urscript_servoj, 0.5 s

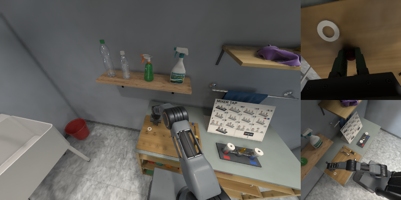R joints -27 66 71 0 43 24, 555 251 23, 0 0 -100, 5 -100 0, 21. Torso joints 554. Base. Camera 21 184 808, 72 16 -68, 21 -98 0
servoj([-0.4677, 1.1498, 1.2439, 0.0031, 0.7485, 0.4164])
rq_move(198)
set_torso([0.554])
set_base([0.000, 0.000, 0.0000])

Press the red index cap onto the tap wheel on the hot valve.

servoj([-0.4353, 1.0537, 1.3543, 0.0033, 0.7345, 0.3838])
rq_move(226)
set_base([0.000, 0.000, -0.0001])
